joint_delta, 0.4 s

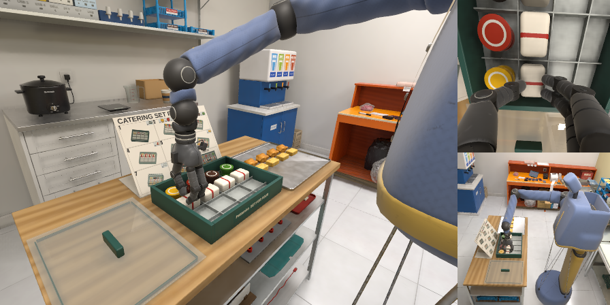R joints 87 15 -114 100 -67 -8 -8, 669 38 70, 1 0 -100, -100 -5 0, 28, tips 0 -26 177, 15 24 179, -15 25 178. Torso joints 863. Base. Camera 132 407 471, 65 -66 -37, -71 -71 3

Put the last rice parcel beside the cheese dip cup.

R500500500500500500500510t500495499i500506499m500505499
